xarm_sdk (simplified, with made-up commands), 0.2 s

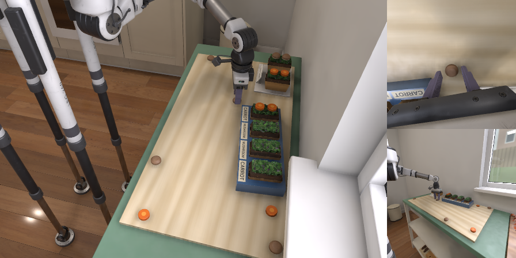R 671 21 840, 0 0 -100, 1 100 0, 44. Base. Camera 547 -846 1545, -3 70 -71, 100 4 0
arm.set_servo_cartesian([671.1, 21.0, 839.8, 179.9, 0.0, 179.4])
arm.set_gripper_position(344)
base.move(0.0, 0.0, 0.0)

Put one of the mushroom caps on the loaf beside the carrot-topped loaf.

arm.set_servo_cartesian([672.1, 21.0, 831.8, 179.9, 0.0, 179.4])
arm.set_gripper_position(318)
